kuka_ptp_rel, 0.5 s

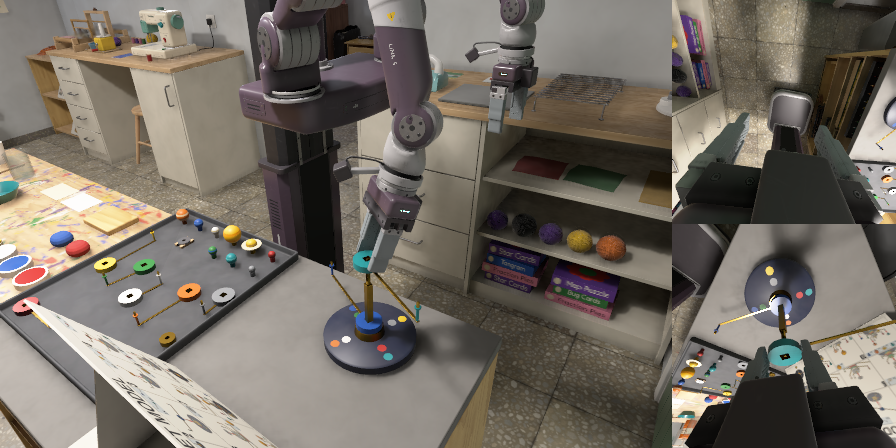R joints 16 47 8 105 -38 31 -40, 397 -357 188, -18 -27 -95, 85 -53 -1, 47. L joints -12 17 25 109 0 30 12, 397 119 283, 0 0 -100, 0 -100 0, 94. Torso joints 832. Base. Camera 784 -838 621, -60 62 -51, 74 67 -6

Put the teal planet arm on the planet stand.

R: PTP_REL {A1 0.05, A2 5.32, A3 2.44, A4 -4.01, A5 -4.45, A6 -2.88, A7 5.03}
R: GRIP(36.8)
L: PTP_REL {A1 0.00, A2 -0.06, A3 0.02, A4 0.07, A5 0.00, A6 -0.05, A7 -0.01}
